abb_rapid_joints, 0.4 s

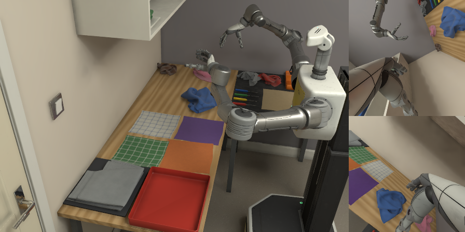R joints -7 95 45 123 95 -88 35, 461 -494 422, 0 0 -100, 100 0 0, 104, tips 9 -10 133, 25 112 135, 7 113 135, -11 113 131. L joints 87 56 -74 115 -5 -19 20, 653 -59 492, 93 -37 -7, 36 92 -12, 104, tips 9 10 133, 25 -112 135, 6 -113 135, -11 -113 131. Torso joints 678. Base. Camera 493 1594 1195, 13 -84 -53, -99 -15 0
T_ROB_R: MoveAbsJ [-7.4,95.1,44.9,123.3,94.6,-87.6,35.2], vmax, fine, tool0;
T_ROB_R: g_MoveTo 103.7;
T_ROB_R: Set_thumb [8.8,-9.9,133.1];
T_ROB_R: Set_index [24.9,112.2,134.9];
T_ROB_R: Set_middle [6.5,112.7,135.3];
T_ROB_R: Set_ring [-11.4,113.1,131.4];
T_ROB_L: MoveAbsJ [86.6,55.7,-73.8,115.5,-4.5,-19.3,20.2], vmax, fine, tool0;
T_ROB_L: g_MoveTo 103.7;
T_ROB_L: Set_thumb [8.8,10.0,133.1];
T_ROB_L: Set_index [24.9,-112.4,134.9];
T_ROB_L: Set_middle [6.5,-112.7,135.3];
T_ROB_L: Set_ring [-11.4,-113.2,131.3];
Set_torso [677.8];
Set_base [0.0,0.0,0.0];

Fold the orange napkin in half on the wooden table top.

T_ROB_R: MoveAbsJ [-7.3,95.3,44.9,123.1,94.7,-87.7,35.1], vmax, fine, tool0;
T_ROB_L: MoveAbsJ [75.8,61.3,-74.4,127.6,16.5,-49.8,55.9], vmax, fine, tool0;
T_ROB_L: Set_thumb [8.8,9.9,133.1];
T_ROB_L: Set_middle [6.5,-112.5,135.3];
Set_torso [676.2];
